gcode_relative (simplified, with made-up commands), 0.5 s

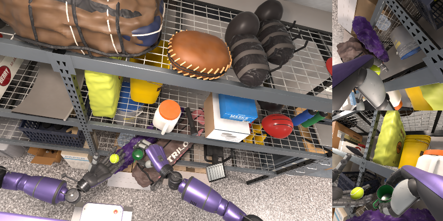R 607 -228 1087, 26 56 -79, 81 31 49, 66, tips 26 33 217, 42 125 219, 11 125 219, -17 75 98, -39 74 89. L 597 -31 1098, 72 -38 58, -42 42 80, 168, tips 23 53 200, 37 -167 219, 7 -225 209, -26 -219 199, -56 -198 168. Camera 163 -181 2442, 52 -14 -85, 6 -98 20

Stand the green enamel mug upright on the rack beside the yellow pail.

T1 G91 G1 X-8.1 Y-14.8 Z-8.9 A9.3 B21.9 C-8.1 S51.2
T1 M100 (thumb) 1.4 -0.4 -0.8
T2 G91 G1 X0.2 Y-4.4 Z2.4 A2.8 B-0.9 C-1.2 S168.0
T2 M100 (ring) -0.8 -1.3 -1.5
